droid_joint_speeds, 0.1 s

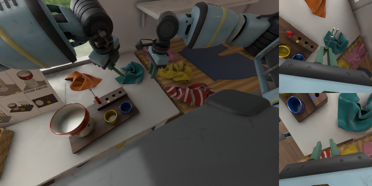R joints 131 55 -98 111 100 -81 -25, 487 -242 143, 3 15 -99, 98 -18 0, 28. L joints 131 5 -89 85 -101 84 -60, 557 -67 204, 38 -8 -92, 56 -77 30, 14. Torso joints 371. Base. Head -26 54. Camera 193 -32 472, 52 -25 -81, -43 -90 0

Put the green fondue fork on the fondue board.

[0.00, 0.00, 0.00, 0.00, 0.00, 0.00, 0.00, 0.75, 0.14, 0.02, -0.18, 0.41, -0.28, 0.06, -0.06, 0.92, 0.000, 0.000, 0.000, 0.00, 0.00, 0.00]
